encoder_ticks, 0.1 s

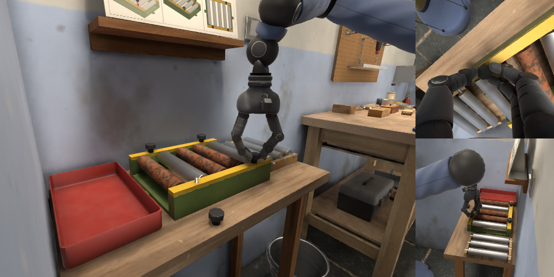R joints 122 30 -110 127 -71 20 155, 581 -77 99, -1 -1 -100, 86 51 -1, 19, tips 0 -24 176, 15 18 176, -15 17 176. Torso joints 516. Base. Camera 391 475 298, 51 -82 -27, -84 -54 2
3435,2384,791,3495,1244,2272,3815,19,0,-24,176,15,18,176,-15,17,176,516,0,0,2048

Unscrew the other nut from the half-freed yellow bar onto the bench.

3444,2379,783,3494,1253,2277,3641,4,0,3,164,15,1,170,-15,1,170,515,0,0,2048
